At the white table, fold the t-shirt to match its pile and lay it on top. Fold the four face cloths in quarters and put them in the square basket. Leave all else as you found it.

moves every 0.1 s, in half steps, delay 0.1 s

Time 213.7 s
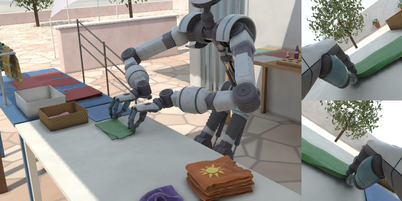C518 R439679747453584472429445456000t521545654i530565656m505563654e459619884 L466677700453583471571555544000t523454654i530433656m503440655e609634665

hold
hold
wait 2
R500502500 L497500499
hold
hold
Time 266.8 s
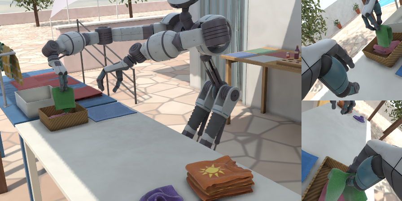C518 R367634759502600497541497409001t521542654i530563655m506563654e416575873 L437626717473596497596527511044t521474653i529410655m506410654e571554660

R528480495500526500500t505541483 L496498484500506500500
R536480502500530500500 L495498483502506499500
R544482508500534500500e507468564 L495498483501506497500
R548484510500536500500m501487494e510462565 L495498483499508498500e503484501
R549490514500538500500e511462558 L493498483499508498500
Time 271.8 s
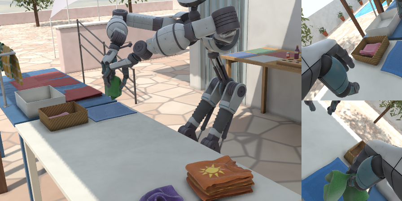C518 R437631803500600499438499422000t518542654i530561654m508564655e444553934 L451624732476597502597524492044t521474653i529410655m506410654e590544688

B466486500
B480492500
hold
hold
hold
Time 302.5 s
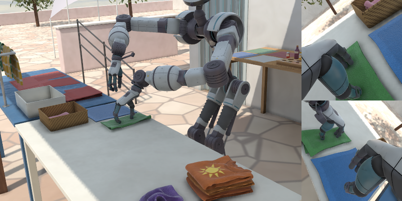C518 R439651805503600508460509409040t521528653i530588654m506588654e447564936 L456680743498600499583502556069t522486654i530397654m506397654e580612704

L536506502502506499500i500500501
L535506505502506499500t499503500
L531508507e522494491
L525506507499504498500
L515506505t499503499
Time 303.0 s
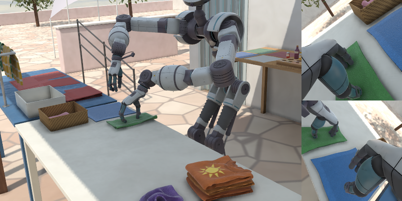C518 R439651805503600508460509409040t521528653i530588654m506588654e447564936 L464680744498600499585502552070t522487654i530396655m506396654e587611701

Li500501499
Lt499499500m500501500
Lt500494500i500503500m500503500
hold
Lt500496500i500502500
Lm500502500
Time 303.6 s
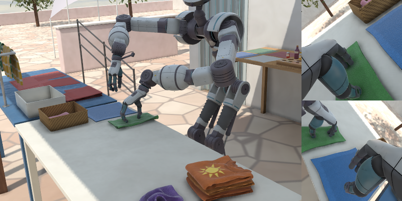C518 R439651805503600508460509409040t521528653i530588654m506588654e447564936 L464680744499600499585502552065t522484653i530398655m506399654e587611701

Lm500502500
L503506501
L506506504t500499500
L509506505
L510506504m500502500
L510506504
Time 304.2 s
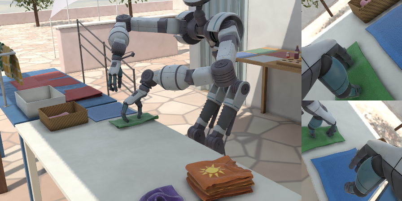C518 R439651805503600508460509409040t521528653i530588654m506588654e447564936 L465680745499600499585502552062t522482653i530399655m506400655e588611701

Lt500501500
L503506501i500501500
hold
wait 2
L503496501501500502500
L503486501
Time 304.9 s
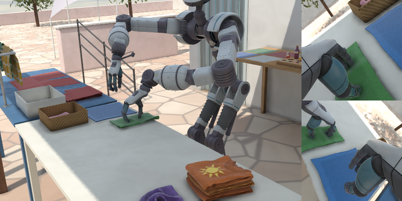C518 R439651805503600508460509409040t521528653i530588654m506588654e447564936 L466679745498600499585502552061t522482653i530399655m506400655e589611700

L503480501499500503500
L501478502m500501500
L500486500t500504500i500498500m500497500
Lt500505500m500495500
Li500498500m500496500
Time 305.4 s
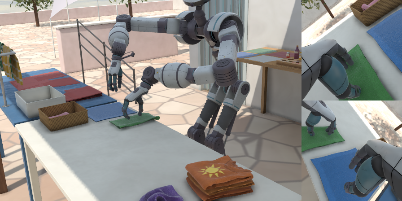C518 R439651805503600508460509409040t521528653i530588654m506588654e447564936 L466676746497600499585503552066t521485653i530398655m506398655e589610700

hold
L503500501498500501500t500497500i500502500m500502500
L507494506496500506500t500493500i500506500m500506500
L511488511492500512500t500490500i500509500m500509500
L515486515490500517500t500496500i500505500m500505500e520504496
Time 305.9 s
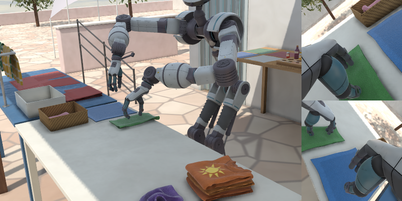C518 R439651805504600508460509409040t521528653i530588654m506588654e447564936 L467674746492600495585509552057t521480653i530403655m506403655e591610700

L521486519489500520500t500497500i500505500m500505500
L526486522486500523500t500497500i500504500m500504500
L530486524484500524500
L534490529485500526500t500494499i500504499
L536496530483502527500t499500500i500501500e531528507
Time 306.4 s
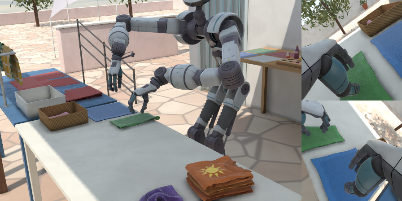C518 R439651805504600508460509409040t521528653i530588654m506588654e447564936 L474670753469593481579537549044t521474653i530410654m506409654e599615700

L542504534481500527500t500499500i500502500m500501500e529532507
L546506537482500529500t500501501i500499501m499500500e529540512
L550508542483500531500i500499500m499500500e530546516
L555508544482500529500m500499500e529546518
L557510543482500529500m501500500e528546521
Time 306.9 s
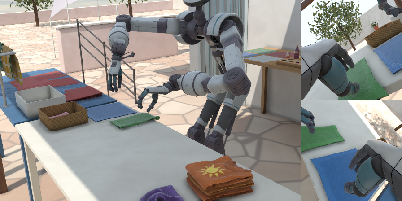C518 R439651805503600508460509409040t521528653i530588654m506588654e447564936 L485670761447579468567562541046t521475654i530409654m505409654e607625703

L558516545484500528500e527548523
L562528545483500527500e527554528
L562540545483500527500e524556531
L541548531489500520500e513546527
L513548510492500512500e501528519
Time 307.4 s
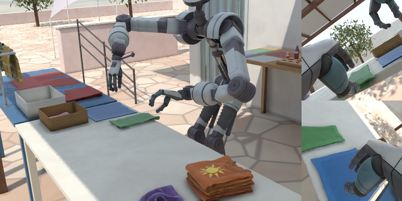C518 R439651805503600508460509409040t521528653i530588654m506588654e447564936 L500678772430558458549582530046t521475654i530409654m506409654e613638710

L484546492e491516510
L469540483498500501500e485510506
L477524486
hold
L502500499
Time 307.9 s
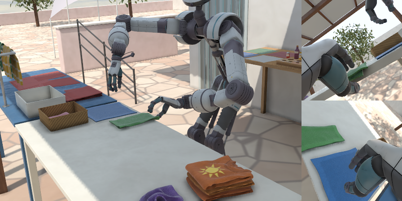C518 R439651805504600508460509409040t521528653i530588654m506588654e447564936 L495684769429556457548583529046t521475654i530409654m506409654e611641712

hold
hold
hold
L491504495496500506500
L483508490494500511500
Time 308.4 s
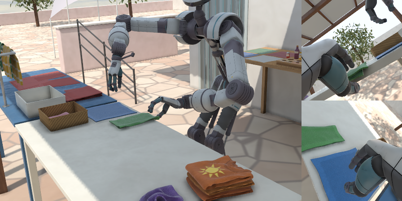C518 R439651805503600508460509409040t521528653i530588654m506588654e447564936 L494685769428553456546585527046t521475654i530409654m506409654e611641712

L475508487494500511500
L472500484495500509500
L476490484496500506500e486494497
L482482488e488488492
L489472494e494486492
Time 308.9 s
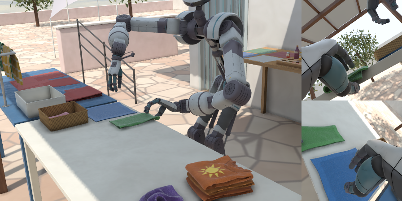C518 R439651805503600508460509409040t521528653i530588654m506588654e447564936 L488682765425547454540588524046t521475654i530409654m506409654e608641712

L494464496e501486491
L497466497e501486491
L494476496
L495486498
hold
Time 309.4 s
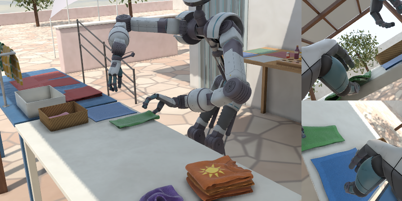C518 R439651805503600508460509409040t521528653i530588654m506588654e447564936 L487676764425547454541588524046t521475654i530409654m506409654e608638710

hold
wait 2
L500504500t500498500m500501500
L500506500t500494500i500504500m500504500
L500506500t500494500m500505500
L502506499t500494500i500504500m500505500
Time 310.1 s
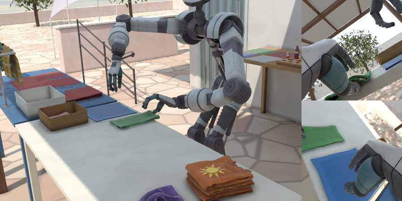C518 R439651805503600508460509409040t521528653i530588654m506588654e447564936 L487677764425547454541588524038t521470654i530412654m506412654e608639711

L502508499t500495500i500504500m500505500
L500508500t500495500i500504500m500505500
L500506500t500495499i500504500m500505500
L500506500t500495500i500504500m500505500
L500508500t500495500i500504500m500505500
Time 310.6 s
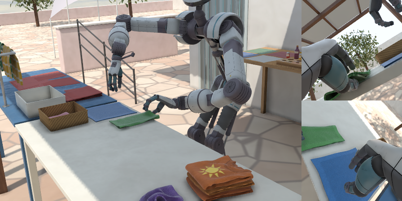C518 R439651805503600508460509409040t521528653i530588654m506588654e447564936 L487678764425547454541588524026t521464653i530418654m506419655e608639711

L500508500t500495500i500504500m500505500
L499506498t501495500i500504500m500505500
Lt500495500i500505500m500505500
Lt500495500i500505500m500505500
Lt500493499i500505500m500505500
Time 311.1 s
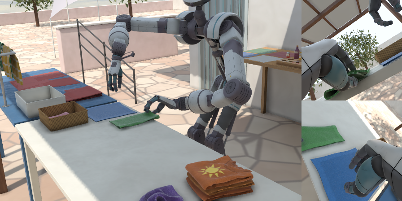C518 R439651805503600508460509409040t521528653i530588654m506588654e447564936 L488680765425548454541588524012t521459654i530424655m506427655e608640711

Lt500492499i500505500m500505500
Li500505500m500505500
Lt500491499i500505500m500505500
Lt501491499i500505500m500506500
Lt501490499i500506500m500506500
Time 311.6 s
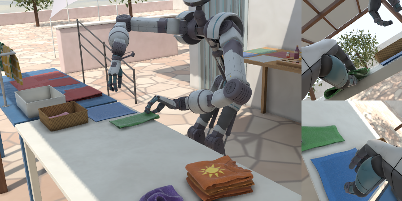C518 R439651805503600508460509409040t521528653i530588654m506588654e447564936 L488680765425548454541588525003t521457655i530432655m506435656e608640711

Li500507499m500505499
Lt500490498i500505499m500503498
Lt502475492i499513495m500508495
Lt504462485i499521490m501513493
Lt505454479i499527487m501515492
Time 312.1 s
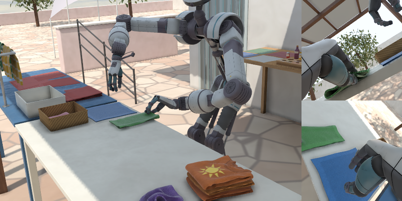C518 R439651805503600508460509409040t521528653i530588654m506588654e447564936 L488680765425548454541588525000t521455655i530434655m506437655e608640711

L493500494499500503500
Li497525488
L493498494
hold
hold
L493484494501500497500
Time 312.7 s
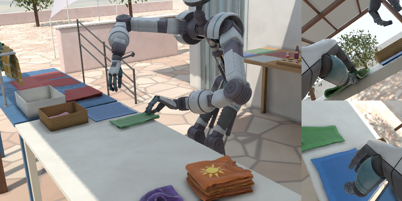C518 R439651805503600508460509409040t521528653i530588654m506588654e447564936 L488680765425548454541588525000t521455655i531435655m503439654e608640712

L491468495504500494500e495480489
L489458494505500491500t505456480e494474485
L490460496508500488500e498472484
L485456491510500483500e496466480
L479454485512500478500e491460478
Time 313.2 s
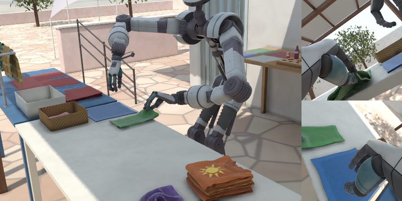C518 R439651805503600508460509409040t521528653i530588654m506588654e447564936 L485670763430558458550581530000t521454655i531435655m503439654e607633707

L473454483515500474500e486458478
L469456483515500474500e483456479
L466460480515500474500e477454481
L464462476517500473500e473452483
L461468475517500473500e472454484
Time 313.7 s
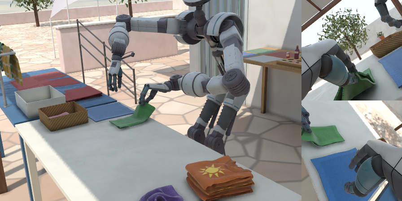C518 R439651805503600508460509409040t521528653i530588654m506588654e447564936 L478661759445577467566564539000t521454655i531435655m503440654e602621702

L461476475517500473500e469458489
L459482474517500473500e466460492
L456486473517498473500e465462493
L457490475515500474500e463464494
L459492474515500474500
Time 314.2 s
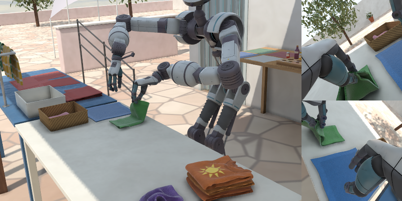C518 R439651805503600508460509409040t521528653i530588654m506588654e447564936 L468656753467592480579539548000t521454655i531435655m503440654e593610699

L461496475516500476500
L462496477514500477500
L467504479513500479500
L468506481510500483500
L473510483508500484500e470486506
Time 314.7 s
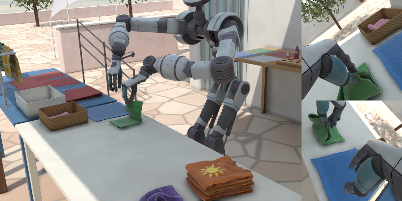C518 R439651805503600508460509409040t521528653i530588654m506588654e447564936 L458657747489599493585513551000t521454655i531435655m503440654e584606700

L478508488507500486500e474486504
L488504492506500493500
hold
hold
hold
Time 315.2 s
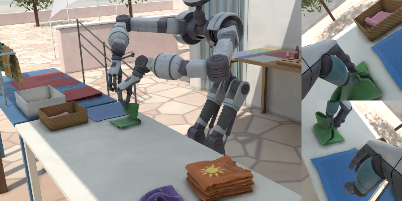C518 R439651805503600508460509409040t521528653i530588654m506588654e447564936 L455658745495600498586505552000t521454655i531435655m503440654e581604701

hold
hold
L491504493503502492500
L482506488507506486500
L474510485508510484500
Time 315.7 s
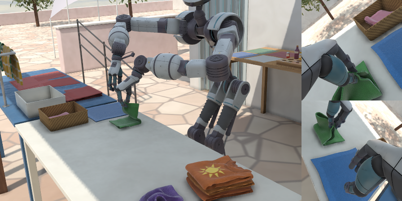C518 R439651805503600508460509409040t521528653i530588654m506588654e447564936 L453659744502600501587498549000t521454655i531435655m503440654e579603701

L471516482511512480500
L466520480512512478500
L466524480512512476500
L466528480511514474500e445492523
L467532479511514474500e440492527
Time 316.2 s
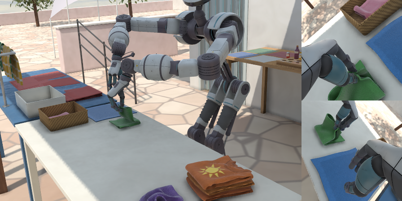C518 R439651805503600508460509409040t521528653i530588654m506588654e447564936 L445666739526596510589472536000t521454655i531435655m503440654e566602706

L471532482509510475500
L475534487508508477500
L481528491507506480500
L486524493505504485500
L494514496502502490500
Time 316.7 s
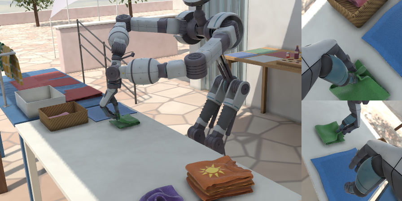C518 R439651805503600508460509409040t521528653i530588654m506588654e447564936 L441673736544588515584453527000t521454655i531435655m503440654e552602714

L497504499
hold
hold
hold
hold
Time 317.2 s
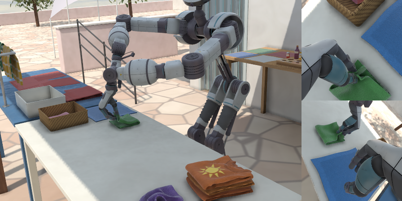C518 R439651805503600508460509409040t521528653i530588654m506588654e447564936 L440673736545588515584453527000t521454655i531435655m503440654e551603715

L497506497501500497500
L494510496501500493500
L492512497502500490500
L492512497503500492500
L494508496
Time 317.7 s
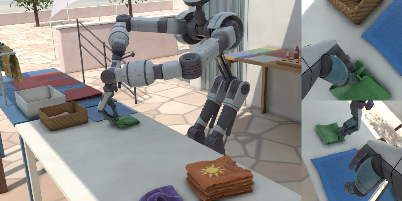C518 R439651805503600508460509409040t521528653i530588654m506588654e447564936 L439676736550585517581448526000t521454655i531435655m503440654e547603718

L497502499499500498500
hold
hold
hold
L499500498t505459482i498523490m503509495
L497498497t502477490i498509495m502499498
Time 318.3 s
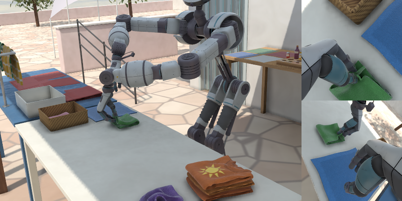C518 R439651805503600508460509409040t521528653i530588654m506588654e447564936 L439676735550585517581447527000t521454655i530435655m504440654e546603719

L497496497t501502497i500489499m501485500
L497496497t501515498i501481499m501481500
L495498498t501518499i501481500m502482500
L495496498t500514500i500487500m501486500
L495496498t500505500i500496500m500493500
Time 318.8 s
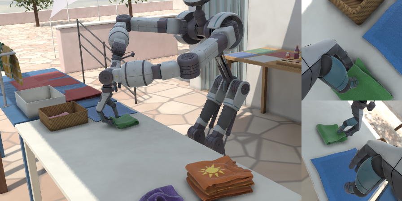C518 R439651805503600508460509409040t521528653i530588654m506588654e447564936 L438675735550585517580447527034t521469653i530414654m506417654e545603720

Lt500500501i500501501m500498501
hold
Lt500499500i500501500
L499500498
hold
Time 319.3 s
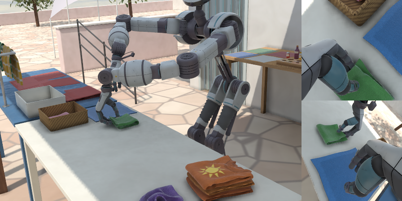C518 R439651805503600508460509409040t521528653i530588654m506588654e447564936 L437675734550585517581447527034t522469653i530415655m506415655e544603720

hold
hold
hold
Rt500504500i500498500m500497500 L483498490t500504500i500496500m500496500
R499498498i500496500m500496500 L466494480499500503500t500507500i500493500m500493500
R497498497500498500500t500501500i500501500m500501500 L470482480497498508500t500510500i500490500m500490500
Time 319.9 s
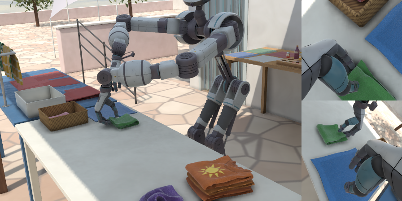C518 R439651805503600508460509409035t521530653i530586654m506586654e447564936 L434674732550585517581448527042t522473653i530411655m506411655e541602722

R496500495500496500500t501507499i500497500m500499500 L488472481495496513500e518482480
R501498491500492500500t500501500i500499500 L505458481493492520500e543478458
R502496488500490500500t500502500m500499500 L519450477491490525500
R500496485500488500500t500508498i500495499m500496499 L535448475491488525500
R498498486500488500500t499500500i501500500m500499500 L550456475491488525500
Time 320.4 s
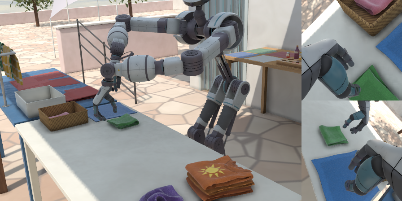C518 R439650802503600508468509406025t522537652i530582654m506584654e446564934 L436662725529595512587468538056t521480653i530404655m506404655e554598711

R498498484498490501500t500497501i500500501 L566460477489490526500
R499498481498488501500i500502501 L580464479489490526500
R500498478498486501500 L589468489487490527500
R498498475498486501500 L591478499487490527500e620498461
R497500471498484501500t500499500 L580488516486494528500e605502471
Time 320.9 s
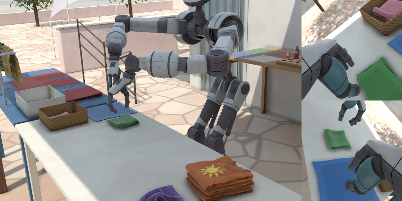C518 R438650796501600507480507402031t522533653i530584655m506584654e445564929 L457654722502600501587498549056t521480653i530404655m506404655e586597697

R498502464498482501500 L571500531486496528500e593512483
R499504455498480501500 L572508543484496528500e585520491
R499502446498478501500 L576510546483498531500e583524496
R504506438497474499500 L580516551482498529500e580530499
R507506430497472499500 L582516550482498529500e575532503
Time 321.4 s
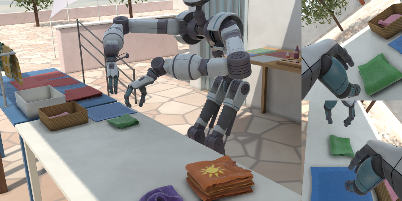C518 R438651784500600506499506400032t521532653i530584655m506584654e442567916 L474655732476596486583528549056t521480653i530404655m506404655e610602695

R506506426498472501500 L579518549482498529500e570534507
R506512426498472501500 L577522548484500528500e566536512
R508510425496470500500 L571524551483500527500e554540514
R508516425496468500500 L567530557484500524500e539544516
R507520423496468500500 L559536564484500524500e524554520
